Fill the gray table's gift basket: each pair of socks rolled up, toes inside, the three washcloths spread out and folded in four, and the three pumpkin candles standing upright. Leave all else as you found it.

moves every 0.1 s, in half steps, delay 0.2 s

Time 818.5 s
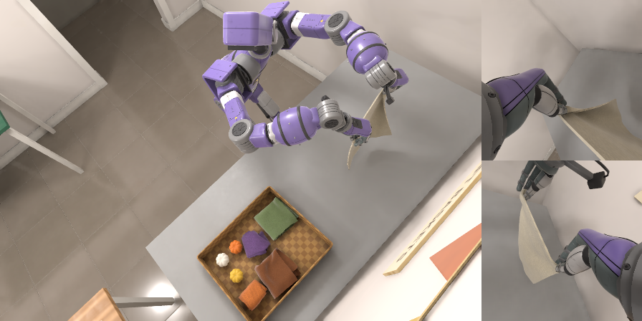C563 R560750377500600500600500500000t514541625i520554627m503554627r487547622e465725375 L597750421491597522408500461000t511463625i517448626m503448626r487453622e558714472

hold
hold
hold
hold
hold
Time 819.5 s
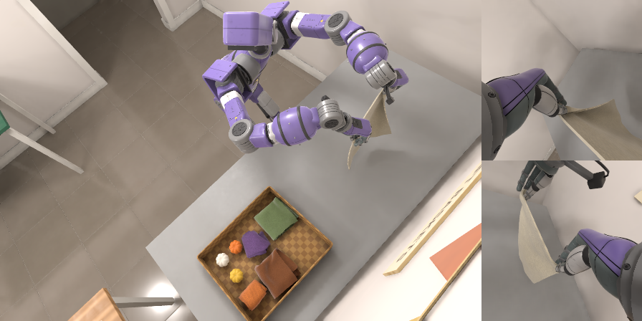C563 R560750377500600500600500500000t514541625i520554627m503554627r487547622e465725375 L597750421491597522408500461000t511463625i517448626m503448626r487453622e558714472

hold
hold
hold
hold
hold
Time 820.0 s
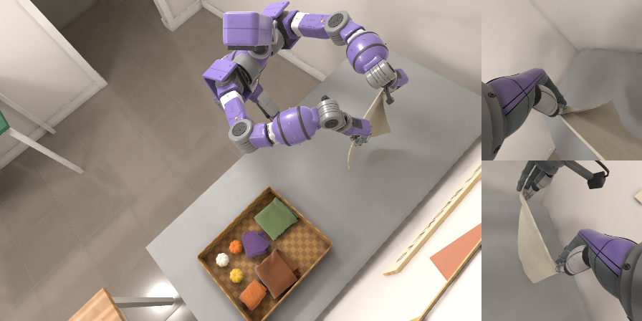C563 R560750377500600500600500500000t514541625i520554627m503554627r487547622e465725375 L597750421491597522408500461000t511463625i517448626m503448626r487453622e558714472

hold
hold
hold
hold
hold
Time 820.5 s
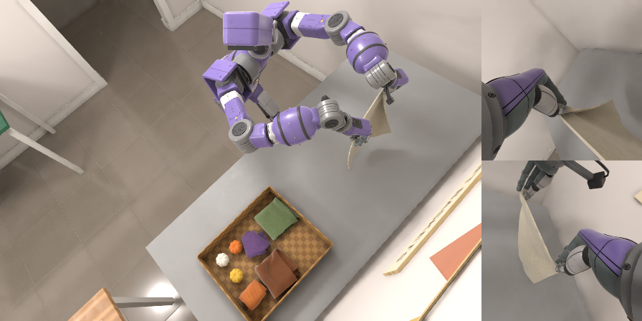C563 R560750377500600500600500500000t514541625i520554627m503554627r487547622e465725375 L597750421491597522408500461000t511463625i517448626m503448626r487453622e558714472

hold
hold
hold
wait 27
R500506500 L501508502
R500514500 L501514502
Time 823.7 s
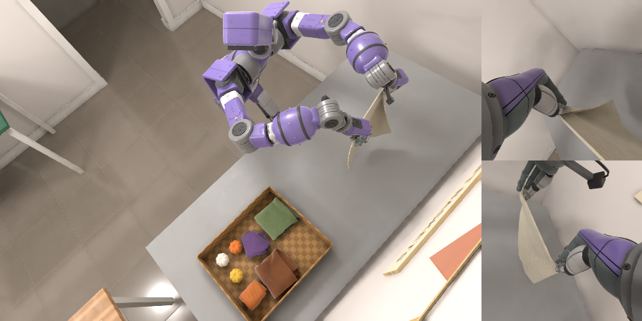C563 R560750377500600500600500500000t514541625i520554627m503554627r487547622e465725375 L597750421491597522408500461000t511463625i517448626m503448626r487453622e558714472

R498526501 L501526502
R498534501e494508496 L501534502
R496544501e490508495 L499546503
R497548503e487516494 L497550505
R492548507 L494548508e517508513
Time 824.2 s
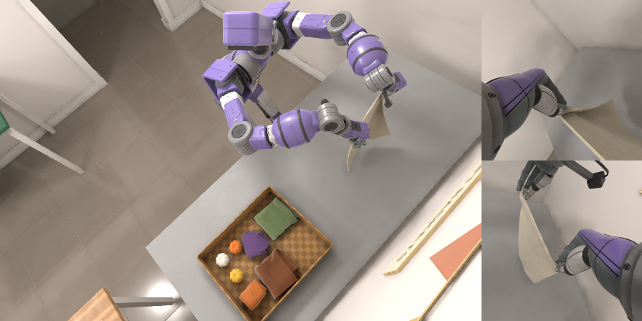C563 R560756377500600500600500500000t515541625i520554627m503554627r487547622e464727374 L597756422491597522408500461000t511463625i517448626m503448626r487453622e560716474

R487546511499500503500 L489546512e516500522
R480538515 L480538517e516494522
R473540520 L476538523e518496530
R472536522 L473536526e515490527
R470536525 L473536526e514494523
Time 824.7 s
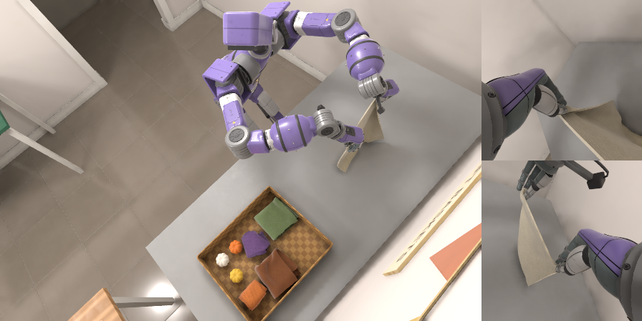C563 R556767380499600500600501500000t515541625i521554627m503554627r487547622e460731373 L594767424491597522408500461000t511463625i517448626m503448626r487453622e565718478

R469540527 L470538529e515496527
R467542526 L468542530e517504524
R465544527 L468544530e509494520
R465544529 L467544528501500502500e505492515
R465546529 L467542528e506498513
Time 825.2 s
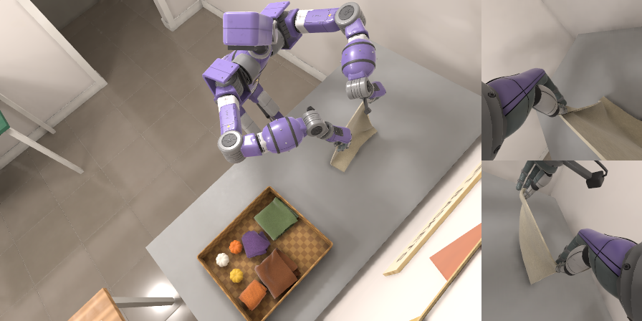C563 R548778387500600500600500500000t514541625i521554627m503554627r487547622e452734371 L586778432491597522408500461000t511463625i517448626m503449626r487453622e569717485

R465544529 L465544529
R465546529 L466546530
R465546529 L466546530
R465546529 L468546530
R463546529 L468544530
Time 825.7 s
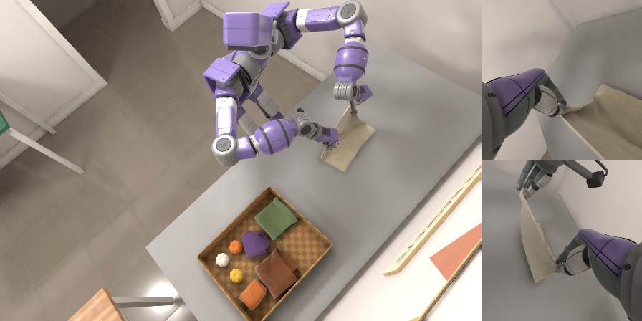C563 R540789394500600500600500500000t514541625i521554627m503554627r487547622e445739370 L577789439491597522408500461000t512463625i517448626m503449626r487453622e571718488

R465544529 L466542530
R463544529 L464544531e504512499
R463542529 L465542529
R463542529 L463542529
R463542529 L464542531
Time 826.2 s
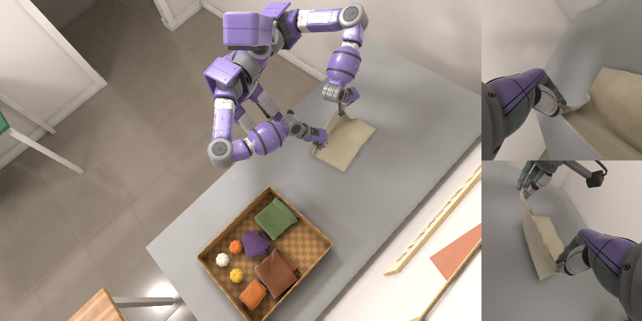C563 R530801402500600500600500500000t514541625i521554627m503554627r487547622e438744370 L568801447491597522408500461000t512463625i517448626m503449626r487453622e574722489

R462542532 L464544531
R462542532 L464542531
R464542531 L464542531
R465540529 L465540529
R467538526 L467538528
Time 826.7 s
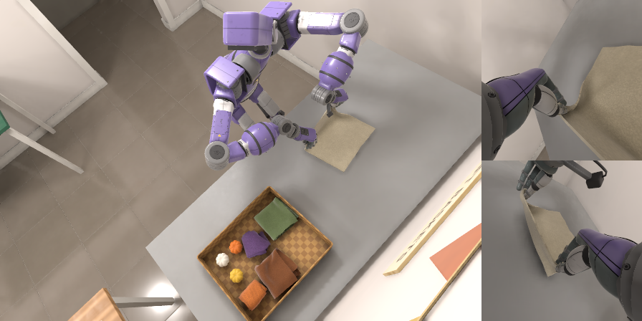C563 R521812410499600500600501500000t515541625i521554627m503554627r487547622e433750371 L559812455491597522408500461000t512463625i517448626m503449626r487453622e574727488

R470536523e486512503 L472534524
R474534522 L476530523
R479528518502500499500 L477526520
R482522515 L482520515
R488516508 L487516511
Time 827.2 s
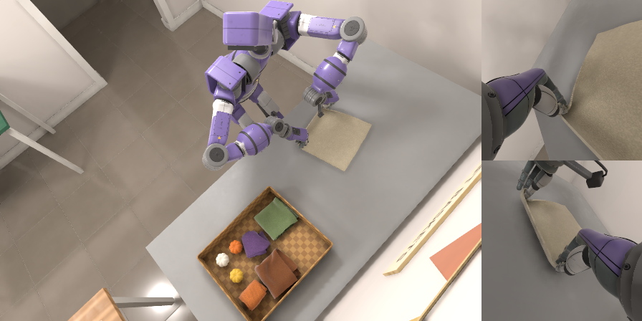C563 R513821416500600500600500500000t515541625i521554627m503554627r487547622e430754372 L551821461491597522408500461000t512463625i517448626m503449626r487453622e575734486

R493512504 L494510506
L497504503
hold
hold
hold
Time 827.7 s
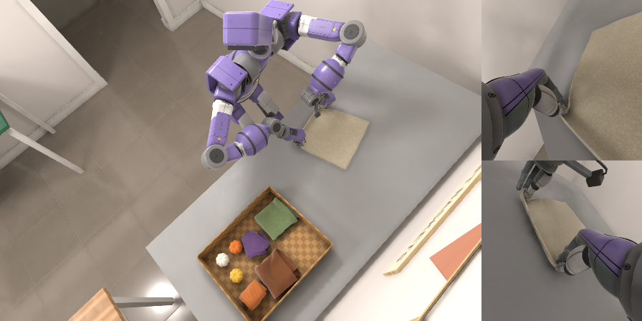C563 R511824418500600501600500500000t515541625i521554627m503554627r487547622e428757373 L549824463490597522408500461000t512463625i517448626m503449626r487453622e574737485

R500500500
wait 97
L502500499
R503498497 L505500496 B497500500
R508498493 L510500492 B494500500
R513500489 L514500491 B491500500
R514500487 L515500489 B489500500
R520500483 L520500483 B488500500
R523500480 L523500480 B486500500
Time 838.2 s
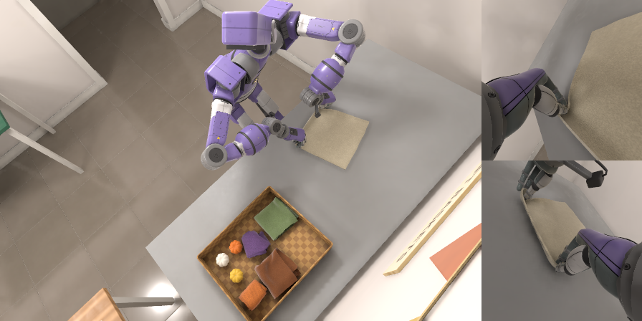C563 R511824418500600500600500500000t515541625i521554627m503554627r487547622e428757374 L549824463490597522408500461000t512463625i517447626m503449626r487453622e573736486

R523500480 L523500482 B485500500
R523500480 L525500481 B484501500
R523500480 L523500482 B484501500
R523500482 L523500482 B485500500
R521500482 L521500482 B487500500
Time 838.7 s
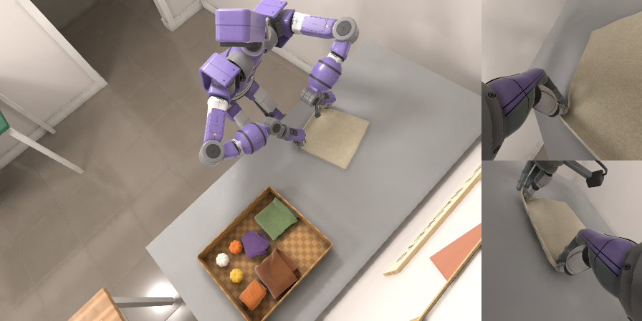C563 R511824418500600500600500500000t515541625i521554627m503554627r487547622e425756378 L549824463490597523408500461000t512463625i517447626m503449626r487453622e568736491

R517500482 L520500483 B488500500
R514500487e512494498 L514500487 B490500500
R511500490e512492498 L512500492 B492500500
R506500494 L506500494 B495500500
hold
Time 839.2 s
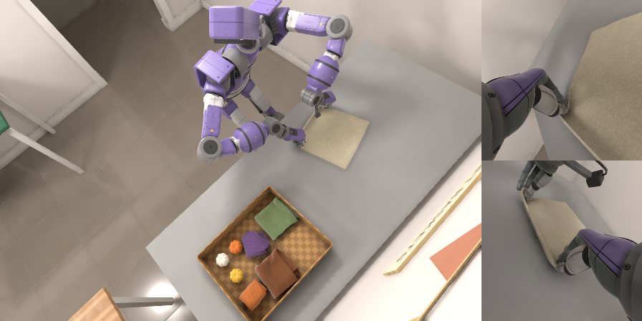C563 R511824418500600501600500500000t515541625i521554627m503554627r487547622e423755382 L549824463490597522408500461000t512463625i517447626m503449626r487453622e562737495

hold
hold
R500500500 L500500500
hold
hold
